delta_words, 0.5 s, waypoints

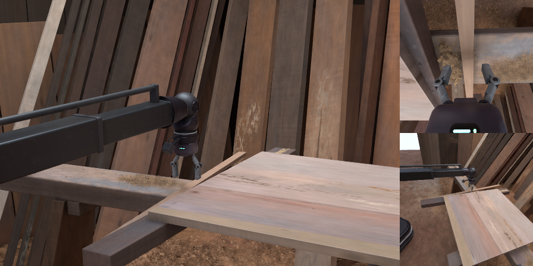R -47 493 1645, 0 100 0, -90 0 43, 56. Camera 541, 0 22 98, 100 2 0

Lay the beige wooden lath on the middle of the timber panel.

R down 34
